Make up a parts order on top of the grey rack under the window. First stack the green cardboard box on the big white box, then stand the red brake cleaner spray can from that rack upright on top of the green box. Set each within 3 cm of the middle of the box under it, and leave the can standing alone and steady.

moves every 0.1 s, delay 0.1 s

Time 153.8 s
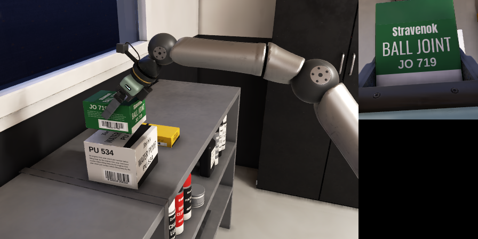C523 R454586467439576521532499595099e575554428

R503514507
R501508500
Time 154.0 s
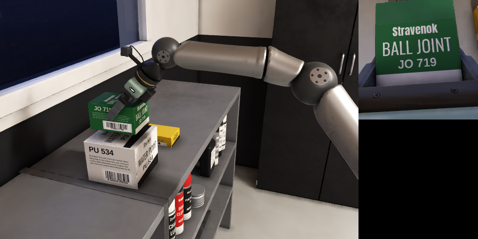C523 R455589470438576521532499595099e577557432

hold
hold
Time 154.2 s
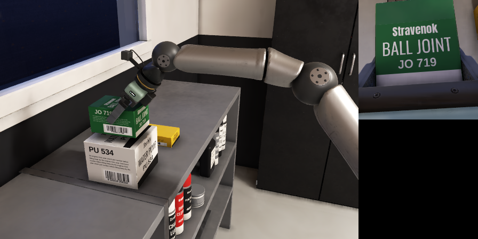C523 R455591470438576521532499595099e578557433

hold
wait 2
R500503499
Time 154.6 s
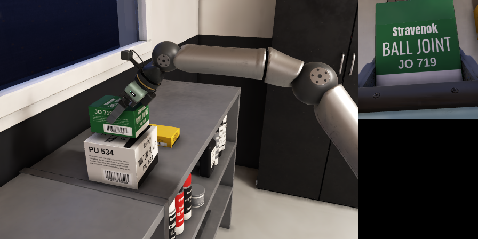C523 R455591470439576521532499595099e578557433

R500508499
R501510500
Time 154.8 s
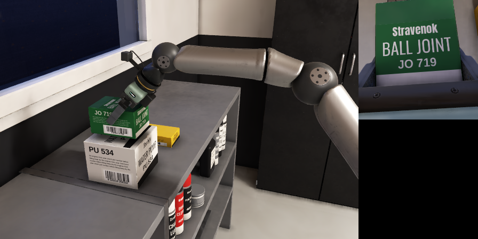C523 R455593470438576521532499595099e578557433

R501508500
hold
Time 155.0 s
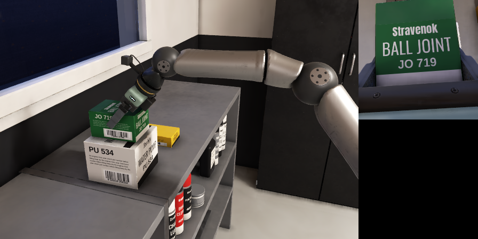C523 R455595470438576521532499595099e578557433

R500501500500500500511
R500501500
